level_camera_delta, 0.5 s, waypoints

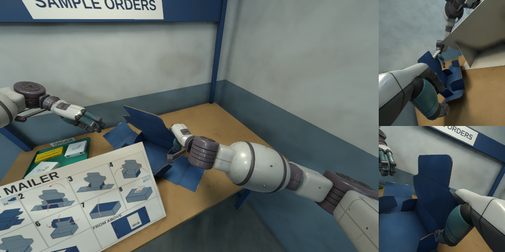R -78 450 417, -35 87 34, -21 -43 88, 40, tips 21 27 153, 29 88 155, 5 88 154. L -459 404 459, 36 92 13, -92 33 20, 37, tips 22 -29 153, 30 -84 154, 6 -87 154. Base. Head 3 40. Camera 566, 0 64 77, 100 0 0

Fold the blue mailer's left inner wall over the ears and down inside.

R500500500500500500501t500499500i500499500m500500500 L514521514507526500501t500500501i500497501m500500500 B500500500
